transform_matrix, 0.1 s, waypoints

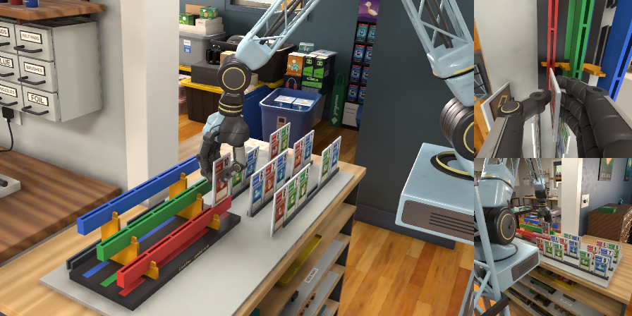R 632 186 175, 10 -1 -100, 99 -8 10, 0, tips 0 -13 175, 30 10 177, 0 10 177, -30 10 177. Base. Camera 92 1245 743, 39 -83 -40, -89 -45 5
matrix: 0.082 0.992 0.096 0.632 0.997 -0.081 -0.013 0.186 -0.005 0.096 -0.995 0.175; gripper: 0.000; thumb: 0.000 -0.013 0.175; index: 0.030 0.010 0.177; middle: 0.000 0.010 0.177; ring: -0.030 0.010 0.177
base: 0.000 0.000 0.000

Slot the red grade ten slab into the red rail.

matrix: 0.082 0.992 0.093 0.632 0.997 -0.081 -0.012 0.187 -0.005 0.094 -0.996 0.165; thumb: 0.000 0.014 0.159; index: 0.030 -0.004 0.171; middle: 0.000 -0.005 0.170; ring: -0.030 -0.005 0.170
base: 0.001 0.000 0.001
